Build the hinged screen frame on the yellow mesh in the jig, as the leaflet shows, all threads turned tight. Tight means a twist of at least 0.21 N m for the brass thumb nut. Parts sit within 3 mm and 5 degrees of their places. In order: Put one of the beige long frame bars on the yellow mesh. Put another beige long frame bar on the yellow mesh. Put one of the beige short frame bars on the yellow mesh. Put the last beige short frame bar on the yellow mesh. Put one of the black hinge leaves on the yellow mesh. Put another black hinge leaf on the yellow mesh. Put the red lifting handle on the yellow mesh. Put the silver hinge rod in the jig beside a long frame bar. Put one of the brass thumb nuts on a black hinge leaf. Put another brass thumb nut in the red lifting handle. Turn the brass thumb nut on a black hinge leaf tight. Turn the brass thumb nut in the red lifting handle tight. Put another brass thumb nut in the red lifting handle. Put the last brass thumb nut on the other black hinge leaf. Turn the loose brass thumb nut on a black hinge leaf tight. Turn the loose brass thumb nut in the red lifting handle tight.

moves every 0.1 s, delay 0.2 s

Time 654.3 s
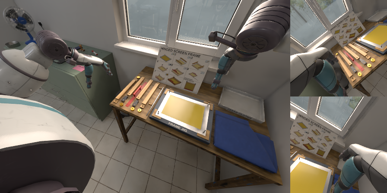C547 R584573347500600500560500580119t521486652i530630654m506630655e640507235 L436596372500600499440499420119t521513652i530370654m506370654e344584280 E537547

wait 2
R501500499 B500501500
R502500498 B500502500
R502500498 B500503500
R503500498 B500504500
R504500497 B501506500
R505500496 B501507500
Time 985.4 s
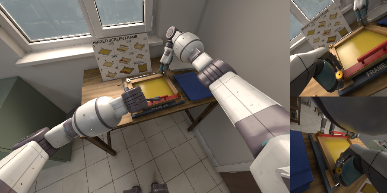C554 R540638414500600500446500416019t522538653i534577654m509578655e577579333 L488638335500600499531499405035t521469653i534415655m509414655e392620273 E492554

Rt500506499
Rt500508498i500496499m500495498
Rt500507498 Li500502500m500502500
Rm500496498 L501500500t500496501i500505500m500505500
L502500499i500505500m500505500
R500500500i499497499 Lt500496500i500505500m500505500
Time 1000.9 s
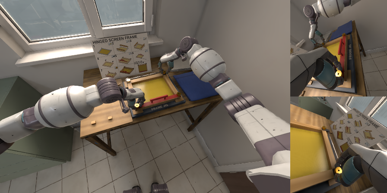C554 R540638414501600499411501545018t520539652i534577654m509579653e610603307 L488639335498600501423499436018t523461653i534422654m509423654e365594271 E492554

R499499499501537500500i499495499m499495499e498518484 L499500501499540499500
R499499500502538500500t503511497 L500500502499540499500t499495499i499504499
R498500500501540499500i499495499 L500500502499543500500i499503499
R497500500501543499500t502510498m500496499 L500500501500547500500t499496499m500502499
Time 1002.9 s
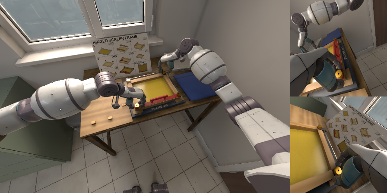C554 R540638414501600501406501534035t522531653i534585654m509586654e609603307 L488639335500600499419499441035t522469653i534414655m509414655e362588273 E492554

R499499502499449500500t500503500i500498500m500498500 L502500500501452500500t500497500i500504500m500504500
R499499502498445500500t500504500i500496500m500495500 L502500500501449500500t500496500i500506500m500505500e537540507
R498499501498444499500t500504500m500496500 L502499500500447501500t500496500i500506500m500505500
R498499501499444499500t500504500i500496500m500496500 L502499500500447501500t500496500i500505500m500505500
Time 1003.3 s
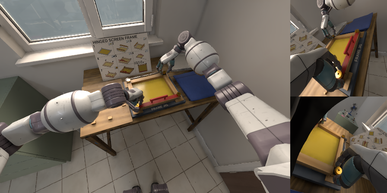C554 R540638414500600501404501473032t522532653i534584654m509585654e599595318 L488639335500600499465499406031t522468653i534416655m509416655e369599271 E492554

R499499501499455499500i500496500m500496500 L502499500501457501500t500497500e550531514
R499498500499476499500t499503500i500496500 L502499499501477502500t500497500
R500498499499492499500t500501500i499500500m500501500 Lt500496499i499503499m500502499
Rt500507498i499496499m499498499 Lt501490497i499506498m500505498
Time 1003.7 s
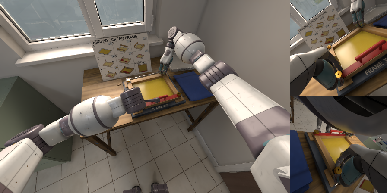C554 R539638414499600501444500417022t522537653i534580655m509579654e577579333 L489639335501600500531500405022t522464653i534422655m509422655e390615276 E492554

Rt502513496i499494498m499496498 Lt501488496i499508497m500506497
R500500501500500499500t502514496m500495498 L500500500t501490498i499507498
Rt502513496i499493498 Lt501490498i499507498m500506498
Rt502514496i499491497m500494498 Lt501489497
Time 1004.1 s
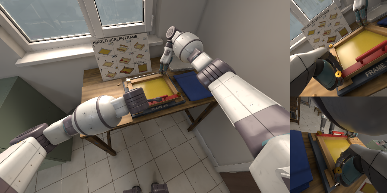C554 R540638414500600500446500416019t521539652i534579654m509578653e576579334 L489639335500600500531500405019t522462652i534423654m509423654e391615277 E492554

hold
Lt501491497m500505498
R500498500i498492498 Lt501492498
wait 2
R500499499500520500500
R501499499501541500500 L500500499500503500500
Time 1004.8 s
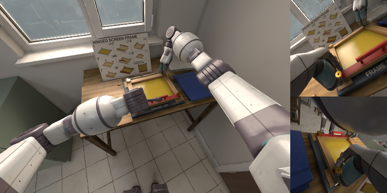C554 R539638414501600500446500416018t521539652i534579654m509578653e576578334 L489639335500600500531500405019t522463653i534423654m509423654e391615277 E492554

R503499499501550500500e553535469 L500500499500521500500i499505499m499504499
R502499499501551501500 L500500499500542500500
R501499498501551501500 L498500499500553500500e444459485
R500499498501550501500 L498500499500554499500t500491498m500503499
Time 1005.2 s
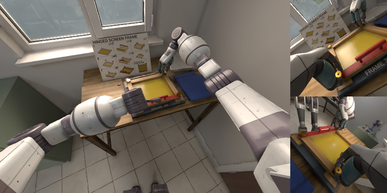C554 R539638414502600500410502456018t521540652i533579654m509577653e593591323 L489639335499600500512500401019t522463653i534423655m509424654e381610275 E492554

R501499498501547501500 L498500500500551498500t499493499
R501499499501544501500t502513497m500496499 L498500500500547498500m500502499e469460496
R499499499501541501500e517525469 L498500501500544498500t498494499
R499499499502539501500e507528472 L498499501500541498500t499495499i499504499
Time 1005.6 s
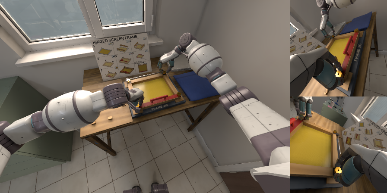C554 R540638414502600499401502517018t521539652i533579654m509577653e606600312 L489639335498600500448499415018t523462653i534423655m508424654e368597272 E492554

R499500499502537500500t501511497i499493498m500496499 L498500501499539498500t499497499i500503499m501501499
R499499499501536500500t501510497m500497499 L499500502499539499500t499498499m501500500
R499499499501536500500t501509497i499494498m500498499 L499500502499539500500t499499499
R499500500501536500500t502508498 L500500501500539500500m500501500
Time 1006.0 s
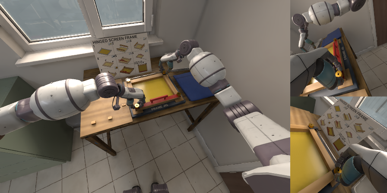C554 R540638413501600500426501568018t521539653i533579654m509577653e610609301 L488639335499600501409500460019t522462653i534423655m509423654e362583275 E492554

R499499499501539499500i499495499 L500500501499542500500t499496499i499504499m500502499
R498499499501542499500 L500500501499546500500t500495499
R498500500501545499500t500504499i500497499m500499500 L500500501499549501500t500498500i500501500m500501500
R498500500500547499500t499500500i500500499m500499500 L500500501500551501500t500501500i500499500m500499500
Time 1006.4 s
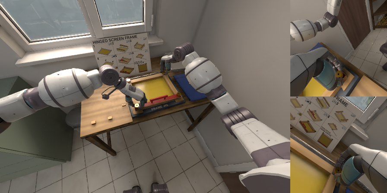C554 R540638413500600500471500596019t521538653i533579654m509577653e607616296 L488639335500600501401500516019t521463653i534423655m509423654e367580284 E492554

R498499500500534498500t500499500i500501500m500501500 L500499501500537501500i500499500
R498499500500513498500 L500499501499515501500t500501500i500499500m500499500
R499500499500485498500t501500499i500502500m500501499 L500500499499486501500t500501500i500499500m500498500e491498494
R500500499499460499500t501499500i500502500m500502500 L500500498499463501500t500503500i500498500m500498500
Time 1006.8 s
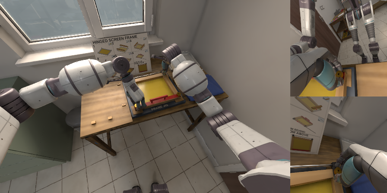C554 R539638413499600500530500595022t520536653i534579654m509578654e593622297 L488639335501600501431500573021t521464653i534422655m509422654e380580296 E492554

R502500499499449500500t501495500i500505500m500506500 L499500499500452500500t500506500i500493500m500493500
R502499500500448501500t501494500m500506501 L499499499500451499500e466499465
R501500500500450501500i500504500 L499499499500453499500
R501500501499454502500t500498500 L500499499500457498500e478509469
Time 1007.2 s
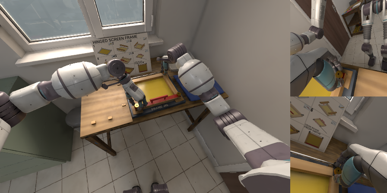C554 R540638413501600500488501599026t521535653i534582654m509581653e603618297 L488639336499600500408499540027t521466653i534419655m509419654e372580290 E492554

R501502501499456502500 L500501498500459498500e486521470
R501501501499457502500e502478520 L500501499501460499500
R501499501499457501500 L500498500501460500500
R501499501499457501500 L501499499501460500500
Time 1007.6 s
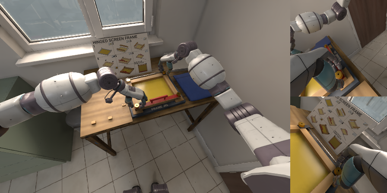C554 R540638413501600500429501570035t521530653i534586654m509585654e611609300 L488639335499600499402499478035t521470653i534414655m509415654e363584278 E492554

R500501501499454501500 L501501498501458500500
R500500502499452500500 L501500499501455500500i499502499
R499500502499448500500t500504500i500497500m500497500 L501499500501451500500t500497500i499506499m500504500
R498500501498445500500t500505500i500496500m500496500 L502499500501448500500t500496501m500505500
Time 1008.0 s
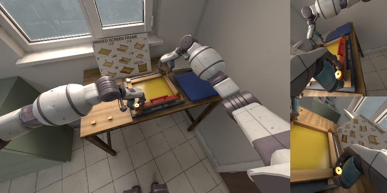C554 R540638414500600501400500506035t521530653i534586654m509585654e603598315 L488639335499600499437499422035t521470653i534414655m509415654e366596271 E492554

R498500501498444500500i500496500m500496500 L502500500501447501500i500504500e550542513
R498499501499444499500t500504500i500496500m500496500 L502499500501447501500t500496500i500503500m500505500
R499498500499458499500i500496500m500496500 L502499500501461501500t500495500i500503501m500499500
R499498500499480499500t500503500i500496500 L502499499500481502500t500496499i500501500m500501500
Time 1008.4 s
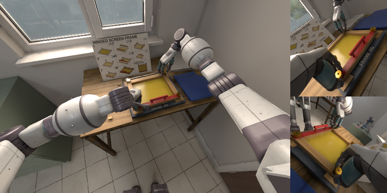C554 R540639414499600501418500442027t521534653i534582654m509582654e588587327 L489639335501600499497499400027t521467653i533420654m509419654e379609272 E492554

Rt500499500i500501500m500501500 Lt501490497i499503499m500505498
Rt500505499i499498499m500498499 Li499504498
Rt501511497i499495498m500495498 L500500500t501494498m500504498
Rt501515496i499493498m499493497 Lt501493498m499505498
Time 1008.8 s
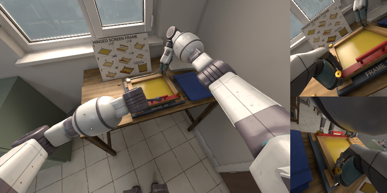C554 R539638414500600500445500416022t521537653i534579655m509579654e577579333 L489639335501600500532499405021t522462653i534421655m509420654e392617275 E492554

Rt501510497i500495499m499495498 Lt501491498i499505499
R500499499500512499500i499494499m500494498 Lt501490498
R501499499500532499500 Lt501489497i499506498m500506498
R502500499500545500500e547531473 L500499500500513500500e482488498
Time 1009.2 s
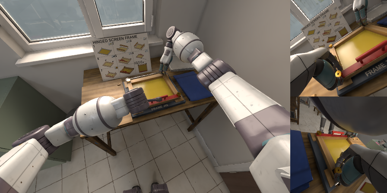C554 R539638414500600500444500417017t522540652i534578654m508577653e578580333 L489639335500600500531500405019t522461652i533422654m508421654e392617276 E492554

R502500499501550501500t501511497 L499500500501534500500
R501499498501551501500t501512497i499494498 L498500499501549500500e444461486
R500499498501551501500t502513496i499493498m500495498 L497500499500554499500t499487497i499506499
R500500498501549501500i499494498 L497499499500553498500t499486496i499507498m500507498
